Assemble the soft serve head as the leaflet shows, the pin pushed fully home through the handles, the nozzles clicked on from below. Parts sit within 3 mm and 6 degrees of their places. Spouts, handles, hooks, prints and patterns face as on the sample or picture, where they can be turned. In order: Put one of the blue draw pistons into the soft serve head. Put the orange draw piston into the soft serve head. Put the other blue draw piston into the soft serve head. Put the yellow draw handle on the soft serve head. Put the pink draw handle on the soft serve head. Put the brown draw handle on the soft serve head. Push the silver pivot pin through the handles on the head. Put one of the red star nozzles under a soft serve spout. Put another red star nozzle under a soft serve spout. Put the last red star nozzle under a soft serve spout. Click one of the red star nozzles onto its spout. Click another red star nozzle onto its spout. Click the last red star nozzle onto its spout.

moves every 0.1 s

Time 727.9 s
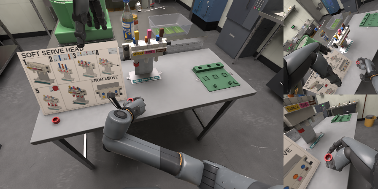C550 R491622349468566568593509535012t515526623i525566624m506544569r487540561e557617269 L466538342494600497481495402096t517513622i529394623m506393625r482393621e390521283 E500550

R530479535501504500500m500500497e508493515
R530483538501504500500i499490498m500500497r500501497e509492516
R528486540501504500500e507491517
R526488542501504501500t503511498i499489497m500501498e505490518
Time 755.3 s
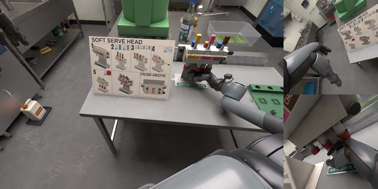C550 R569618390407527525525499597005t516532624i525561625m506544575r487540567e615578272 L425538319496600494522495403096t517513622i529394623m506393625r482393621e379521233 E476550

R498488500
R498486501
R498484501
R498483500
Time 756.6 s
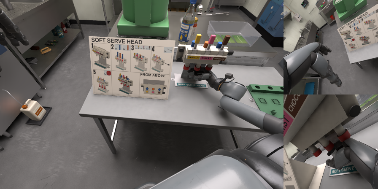C550 R568617390406524525526498597005t516532624i525561624m506544575r487540567e615578271 L425538319496600494522495403096t517513622i529394623m506393625r482393621e379522234 E476550

R498516501
R492516501
R485509502
R478502502
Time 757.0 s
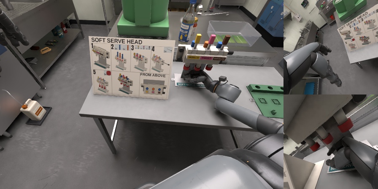C550 R563622391407527524525498597005t516532624i525561625m506544575r487540567e614581272 L425538319496600494522495403096t517513622i529394623m506393625r482393621e379522233 E476550

R475499502
R476498502
R484496501
R492493500
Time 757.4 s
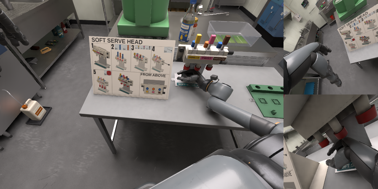C550 R555621391407527525525498597005t516532624i525561625m506544575r487540567e612584273 L425538319496600494522495403096t517513622i529394623m506393625r482393621e379522233 E476550

R497491500
R498490500
R499489500
R499488500
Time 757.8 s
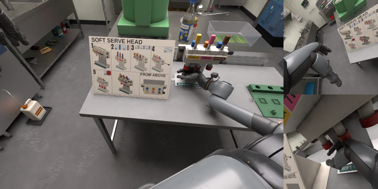C550 R554618391407527525526499597005t516532624i525561625m506544575r487540567e613583273 L425538318496600494522495403096t517513622i529394623m506393625r482393621e379521233 E476550

R498486500
R498484500
R499483500
R499483501
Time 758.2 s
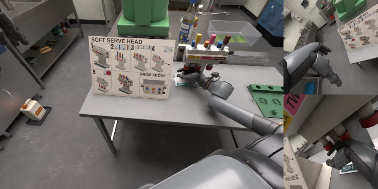C550 R554616391406524525526500597005t516532624i525561625m506544575r487540567e613583271 L425538318496600494522495403096t517513622i529394623m506393625r482393621e379521233 E476550

hold
hold
Ri500500499
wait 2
R500491500
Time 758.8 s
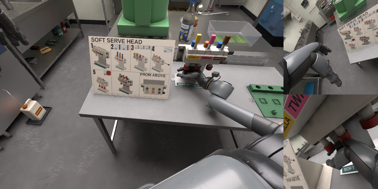C550 R554616391406523526526500596004t516532624i525561624m506544575r487540567e613583271 L425538318496600494522495403096t517513622i529394623m506393625r482393621e379521233 E476550

R501495500
R502504500
R502512500i500500501
R498516500
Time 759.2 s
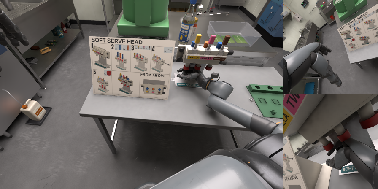C550 R554618392407525525525498597005t516532624i525561625m506544575r487540567e612584273 L425538319496600494522495403096t517513622i529394623m506393625r482393621e379522234 E476550

R492516501
R484509502
R478503502
R475499502
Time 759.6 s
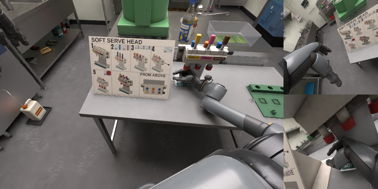C550 R548622392407527525525498597005t516532624i525561625m506544575r487540567e610588275 L425538319496600494522495403096t517513622i529394623m506393625r482393621e379522233 E476550

R477499502
R484496501
R492493500
R497490500
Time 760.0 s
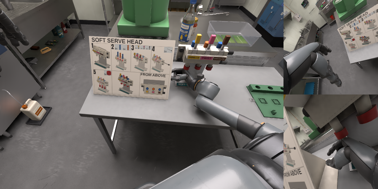C550 R541621393407528525525498597005t516532624i525561625m506544575r487540567e608590276 L425538319496600494522495403096t517513622i529394623m506393625r482393621e379522233 E476550

R498489500
R499490500
R499488500
R499485499
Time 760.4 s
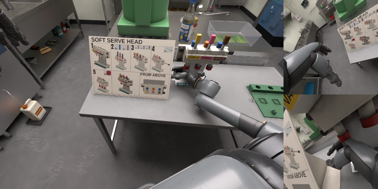C550 R540618392407526525525500597005t516532624i525561625m506544575r487540567e609589275 L425538318496600494522495403096t517513622i529394623m506393625r482393621e379521233 E476550

R498484499
R499483499
R499487498
hold
